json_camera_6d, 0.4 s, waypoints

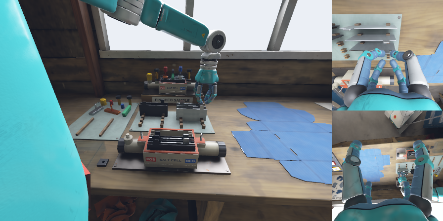R 253 -203 50, 0 88 47, -61 -37 70, 126, tips 0 -73 123, 72 0 123, 0 72 123, -72 0 123. L 153 -43 554, 0 88 47, 75 -31 59, 19, tips 0 16 124, 16 0 123, 0 -16 123, -16 0 123. Base. Head 53 28. Camera 325, 0 -88 -47
{"right": {"position": [0.253, -0.203, 0.050], "rotation": [-0.794, 0.285, -0.537, -0.608, -0.373, 0.701], "gripper": 0.126, "thumb": [0.000, -0.073, 0.123], "index": [0.072, 0.000, 0.123], "middle": [0.000, 0.072, 0.123], "ring": [-0.072, 0.000, 0.123]}, "left": {"position": [0.153, -0.043, 0.554], "rotation": [-0.667, -0.350, 0.658, 0.745, -0.314, 0.588], "gripper": 0.019, "thumb": [0.000, 0.016, 0.124], "index": [0.016, 0.000, 0.123], "middle": [0.000, -0.016, 0.123], "ring": [-0.016, 0.000, 0.123]}, "base": [0.000, 0.000, 0.000], "head": [0.917, 0.489]}

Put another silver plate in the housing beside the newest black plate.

{"right": {"position": [0.254, -0.203, 0.050], "rotation": [-0.794, 0.284, -0.538, -0.608, -0.373, 0.701], "gripper": 0.126, "thumb": [0.000, -0.073, 0.123], "index": [0.072, 0.000, 0.123], "middle": [0.000, 0.072, 0.123], "ring": [-0.072, 0.000, 0.123]}, "left": {"position": [0.151, -0.020, 0.569], "rotation": [-0.667, -0.351, 0.657, 0.745, -0.315, 0.588], "gripper": 0.019, "thumb": [0.000, 0.016, 0.124], "index": [0.016, 0.000, 0.124], "middle": [0.000, -0.017, 0.124], "ring": [-0.016, 0.000, 0.124]}, "base": [0.000, 0.000, 0.000], "head": [0.917, 0.488]}
